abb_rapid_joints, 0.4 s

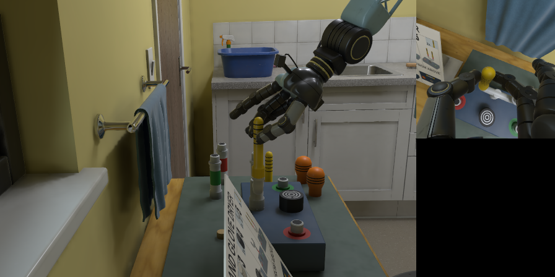R joints -39 26 -32 124 -6 -12 109, 772 104 297, 73 -1 -68, 3 -100 5, 17, tips 0 -19 174, 30 95 176, 0 21 177, -30 95 176. Torso joints 523. Camera 1135 986 577, -25 -92 -29, -96 27 -3
MoveAbsJ [-38.8,25.7,-31.7,124.0,-6.4,-12.2,108.9], vmax, fine, tool0;
g_MoveTo 16.8;
Set_thumb [0.0,-19.2,174.3];
Set_index [30.3,94.6,176.3];
Set_middle [0.0,20.9,177.3];
Set_ring [-30.3,95.2,176.0];
Set_torso [522.9];

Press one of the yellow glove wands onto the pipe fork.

MoveAbsJ [-38.3,25.9,-31.3,124.0,-6.6,-12.2,108.9], vmax, fine, tool0;
g_MoveTo 20.6;
Set_thumb [0.0,-22.9,174.3];
Set_index [30.3,95.6,175.8];
Set_middle [0.0,23.7,176.9];
Set_ring [-30.3,96.2,175.5];
